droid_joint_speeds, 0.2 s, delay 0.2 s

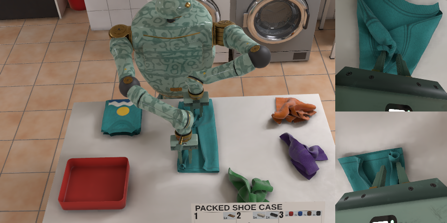R joints 97 -7 -89 50 -135 95 27, 636 50 25, 20 1 -98, 3 -100 -1, 28. L joints 122 27 -120 131 110 -75 123, 367 101 29, -1 0 -100, -3 100 0, 28. Torso joints 212. Base. Camera 1771 121 1455, -70 -8 -71, -3 100 -8

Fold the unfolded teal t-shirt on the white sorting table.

[0.01, -0.14, 0.00, -0.17, 0.02, 0.00, -0.02, 0.74, 0.05, 0.12, -0.02, 0.08, 0.02, -0.02, -0.05, 0.74, 0.000, 0.000, 0.000, 0.00]
